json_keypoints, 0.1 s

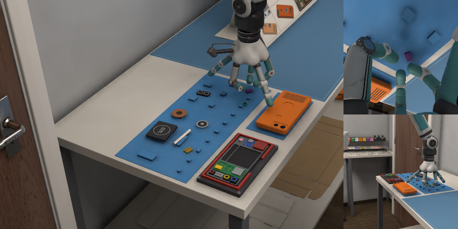R 612 -13 28, -1 0 -100, -11 -99 0, 22, tips 0 -19 133, 112 -36 129, 11 15 133, -11 16 133, -113 -37 129. Base. Camera -211 1068 874, 60 -57 -57, -72 -69 -6
{"arm": {"points": [612.9, -12.6, 147.7, 614.1, 8.3, 27.7, 609.3, -33.4, 27.8], "thumb": [0.0, -18.6, 133.1], "index": [112.4, -36.2, 129.5], "middle": [11.4, 15.2, 133.1], "ring": [-11.3, 15.7, 132.7], "little": [-112.8, -36.6, 129.2]}, "base": [0.0, 0.0, 0.000]}

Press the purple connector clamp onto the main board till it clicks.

{"arm": {"points": [618.1, -23.3, 144.8, 623.8, -3.6, 24.7, 611.5, -43.8, 24.9], "thumb": [0.0, -17.7, 133.0], "index": [112.5, -36.2, 129.4], "middle": [11.5, 15.3, 133.1], "ring": [-11.3, 15.8, 132.6], "little": [-112.2, -36.7, 129.2]}}
